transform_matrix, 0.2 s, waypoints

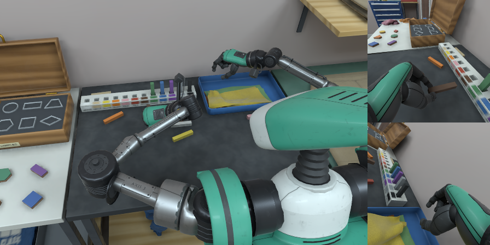R 724 29 904, 31 36 -88, 56 68 48, 17, tips 15 24 124, 15 69 126, 6 43 74, -10 40 66, -21 39 59. L 580 317 849, 60 8 -79, 6 -100 -6, 3, tips 15 -33 124, 16 -58 126, 7 -45 65, -10 -42 58, -22 -41 52. Base. Camera -183 343 1593, 69 -13 -72, -18 -98 1
right matrix: -0.770 0.558 0.309 0.724 0.637 0.680 0.362 0.029 -0.008 0.476 -0.880 0.904; gripper: 0.017; thumb: 0.015 0.024 0.124; index: 0.015 0.069 0.126; middle: 0.006 0.043 0.074; ring: -0.010 0.040 0.066; little: -0.021 0.039 0.059
left matrix: 0.795 0.055 0.604 0.580 0.009 -0.997 0.079 0.317 0.607 -0.058 -0.793 0.849; gripper: 0.003; thumb: 0.015 -0.033 0.124; index: 0.016 -0.058 0.126; middle: 0.007 -0.045 0.065; ring: -0.010 -0.042 0.058; little: -0.022 -0.041 0.052
base: 0.000 0.000 0.000

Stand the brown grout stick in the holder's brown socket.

right matrix: -0.770 0.558 0.309 0.724 0.637 0.680 0.362 0.029 -0.009 0.476 -0.880 0.904; thumb: 0.015 0.025 0.124; middle: 0.006 0.043 0.075; ring: -0.009 0.040 0.066
left matrix: 0.798 -0.041 0.601 0.583 -0.098 -0.993 0.061 0.318 0.595 -0.108 -0.797 0.858; gripper: 0.000; thumb: 0.015 -0.040 0.123; index: 0.017 -0.050 0.123; ring: -0.011 -0.042 0.057; little: -0.021 -0.041 0.052
